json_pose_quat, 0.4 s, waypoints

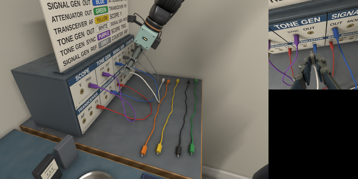R 627 26 181, 46 20 -86, 41 -91 0, 14. Camera 235 477 440, 54 -67 -51, -79 -62 -3
{"arm": {"position": [0.627, 0.026, 0.181], "rotation": [0.054, -0.944, -0.202, -0.255], "gripper": 0.014}}

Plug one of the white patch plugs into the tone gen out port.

{"arm": {"position": [0.668, 0.038, 0.180], "rotation": [0.039, -0.953, -0.153, -0.260], "gripper": 0.000}}
